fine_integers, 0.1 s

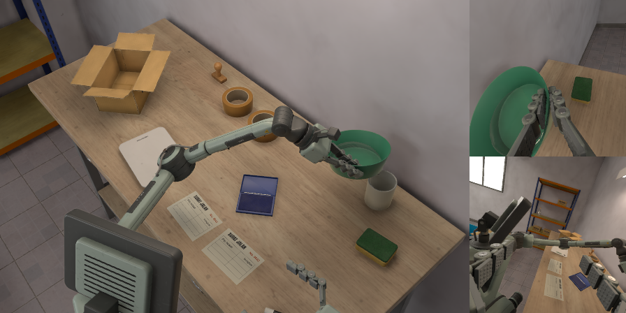R 382 -106 345, -37 93 -7, 92 38 8, 116. L 771 154 199, 64 -47 -61, -62 -78 -5, 7. Camera 205 -487 1196, 23 62 -75, 91 -41 -6
38230,-10585,34545,-9133,-14688,-9535,11600,77114,15439,19940,24585,-8945,12403,728

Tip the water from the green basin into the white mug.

38195,-10606,34523,-9132,-14685,-9541,11598,77875,10685,20340,23774,-8821,12203,0
